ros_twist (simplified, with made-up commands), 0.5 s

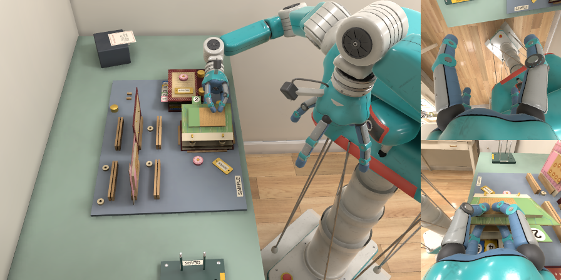R 229 -442 88, 59 74 -32, 43 -62 -66, 11, tips 0 -12 123, 12 0 124, 0 12 123, -12 0 124. L 352 -35 397, 0 0 -100, 0 -100 0, 126, tips 0 73 123, 73 0 123, 0 -73 123, -73 0 123. Base. Camera 802 143 883, -45 -48 -75, -75 66 3

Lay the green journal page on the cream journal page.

right_twist: {linear: {x: 0.002, y: 0.003, z: -0.011}, angular: {x: -0.06, y: 0.06, z: 0.00}}
right_gripper: {position: 0.000}
right_thumb: {thumb_x: 0.000, thumb_y: -0.003, thumb_z: 0.001}
right_index: {index_x: 0.009, index_y: 0.000, index_z: 0.005}
right_middle: {middle_x: 0.000, middle_y: 0.009, middle_z: 0.006}
right_ring: {ring_x: -0.009, ring_y: -0.001, ring_z: 0.005}
left_twist: {linear: {x: 0.000, y: 0.000, z: 0.000}, angular: {x: 0.00, y: 0.00, z: 0.00}}
left_gripper: {position: 0.126}
left_thumb: {thumb_x: 0.000, thumb_y: 0.000, thumb_z: 0.000}
left_index: {index_x: 0.000, index_y: 0.000, index_z: 0.000}
left_middle: {middle_x: 0.000, middle_y: 0.000, middle_z: 0.000}
left_ring: {ring_x: 0.000, ring_y: 0.000, ring_z: 0.000}
cmd_vel: {linear: {x: 0.000, y: 0.000}, angular: {z: 0.000}}
